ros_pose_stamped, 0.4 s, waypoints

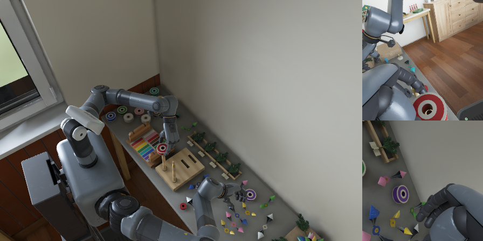R 558 -262 148, 15 -48 -86, 95 32 -2, 31, tips 17 23 124, 26 70 125, 6 71 125, -15 70 121. L 388 104 227, -35 0 -93, -1 100 0, 35, tips 17 -10 124, 26 -78 125, 6 -45 63, -14 -43 56. Camera 67 -662 1479, 30 55 -78, 88 -48 -1
right_pose: {position: {x: 0.5575, y: -0.2621, z: 0.1482}, orientation: {x: 0.561, y: 0.786, z: -0.159, w: 0.206}}
right_gripper: {position: 0.0312}
right_thumb: {thumb_x: 0.0167, thumb_y: 0.0228, thumb_z: 0.1236}
right_index: {index_x: 0.0256, index_y: 0.0703, index_z: 0.1252}
right_middle: {middle_x: 0.0056, middle_y: 0.0707, middle_z: 0.1250}
right_ring: {ring_x: -0.0147, ring_y: 0.0705, ring_z: 0.1210}
left_pose: {position: {x: 0.3877, y: 0.1035, z: 0.2274}, orientation: {x: 0.003, y: -0.984, z: 0.000, w: 0.180}}
left_gripper: {position: 0.0351}
left_thumb: {thumb_x: 0.0168, thumb_y: -0.0098, thumb_z: 0.1238}
left_index: {index_x: 0.0264, index_y: -0.0778, index_z: 0.1249}
left_middle: {middle_x: 0.0056, middle_y: -0.0450, middle_z: 0.0632}
left_ring: {ring_x: -0.0136, ring_y: -0.0429, ring_z: 0.0559}

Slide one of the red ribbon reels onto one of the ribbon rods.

right_pose: {position: {x: 0.5574, y: -0.2623, z: 0.1482}, orientation: {x: 0.561, y: 0.786, z: -0.158, w: 0.206}}
right_gripper: {position: 0.0314}
right_thumb: {thumb_x: 0.0168, thumb_y: 0.0224, thumb_z: 0.1235}
right_index: {index_x: 0.0257, index_y: 0.0703, index_z: 0.1252}
right_middle: {middle_x: 0.0056, middle_y: 0.0708, middle_z: 0.1249}
right_ring: {ring_x: -0.0148, ring_y: 0.0702, ring_z: 0.1209}
left_pose: {position: {x: 0.3874, y: 0.1035, z: 0.1055}, orientation: {x: 0.003, y: -0.984, z: 0.000, w: 0.180}}
left_gripper: {position: 0.0192}
left_thumb: {thumb_x: 0.0197, thumb_y: -0.0305, thumb_z: 0.1216}
left_index: {index_x: 0.0244, index_y: -0.0584, index_z: 0.1209}
left_middle: {middle_x: 0.0056, middle_y: -0.0450, middle_z: 0.0631}
left_ring: {ring_x: -0.0134, ring_y: -0.0425, ring_z: 0.0563}
